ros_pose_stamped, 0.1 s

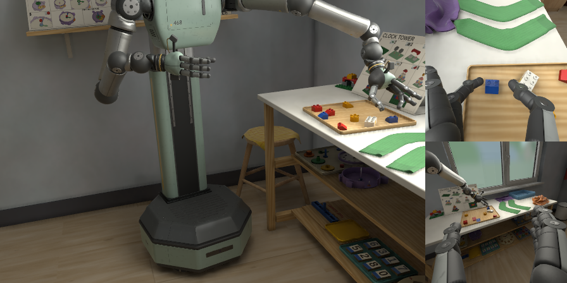R 490 -95 1020, 54 84 -7, 84 -54 -2, 126, tips 0 -75 145, 23 74 147, 0 74 147, -23 74 147. L 735 491 823, 66 -23 -72, -35 -94 -2, 45, tips 0 32 145, 23 -101 131, 0 -31 147, -23 -102 129. Base. Camera 1791 -694 1253, -86 39 -34, 44 90 -7
right_pose: {position: {x: 0.4904, y: -0.0948, z: 1.0197}, orientation: {x: -0.647, y: -0.342, z: -0.594, w: 0.333}}
right_gripper: {position: 0.1261}
right_thumb: {thumb_x: 0.0000, thumb_y: -0.0753, thumb_z: 0.1451}
right_index: {index_x: 0.0230, index_y: 0.0736, index_z: 0.1467}
right_middle: {middle_x: 0.0000, middle_y: 0.0736, middle_z: 0.1467}
right_ring: {ring_x: -0.0230, ring_y: 0.0736, ring_z: 0.1467}
left_pose: {position: {x: 0.7351, y: 0.4909, z: 0.8235}, orientation: {x: 0.912, y: -0.169, z: 0.371, w: 0.057}}
left_gripper: {position: 0.0449}
left_thumb: {thumb_x: 0.0000, thumb_y: 0.0318, thumb_z: 0.1445}
left_index: {index_x: 0.0230, index_y: -0.1012, index_z: 0.1305}
left_middle: {middle_x: 0.0000, middle_y: -0.0308, middle_z: 0.1469}
left_ring: {ring_x: -0.0230, ring_y: -0.1021, ring_z: 0.1292}
base: {forward: 0.0000, left: 0.0000, turn_left: 0.000}

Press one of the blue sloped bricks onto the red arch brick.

right_pose: {position: {x: 0.4904, y: -0.0951, z: 1.0202}, orientation: {x: -0.647, y: -0.343, z: -0.595, w: 0.333}}
left_pose: {position: {x: 0.7412, y: 0.4931, z: 0.8210}, orientation: {x: 0.911, y: -0.168, z: 0.373, w: 0.054}}
left_gripper: {position: 0.0450}
left_thumb: {thumb_x: 0.0000, thumb_y: 0.0317, thumb_z: 0.1446}
left_index: {index_x: 0.0230, index_y: -0.1030, index_z: 0.1288}
left_middle: {middle_x: 0.0000, middle_y: -0.0307, middle_z: 0.1470}
left_ring: {ring_x: -0.0230, ring_y: -0.1017, ring_z: 0.1297}
